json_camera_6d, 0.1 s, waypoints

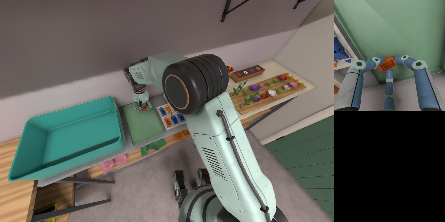R -143 -24 702, 0 56 83, -91 -34 23, 28, tips 0 -22 147, 19 11 147, -19 11 147. Camera 592, 0 -56 -83
{"arm": {"position": [-0.143, -0.024, 0.702], "rotation": [-0.410, 0.755, -0.512, -0.912, -0.338, 0.232], "gripper": 0.028, "thumb": [0.000, -0.022, 0.147], "index": [0.019, 0.011, 0.147], "middle": [-0.019, 0.011, 0.147]}}

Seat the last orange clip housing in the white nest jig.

{"arm": {"position": [-0.143, -0.024, 0.701], "rotation": [-0.425, 0.749, -0.508, -0.905, -0.350, 0.240], "gripper": 0.012, "thumb": [0.000, -0.021, 0.147], "index": [0.017, 0.010, 0.147], "middle": [-0.018, 0.010, 0.147]}}
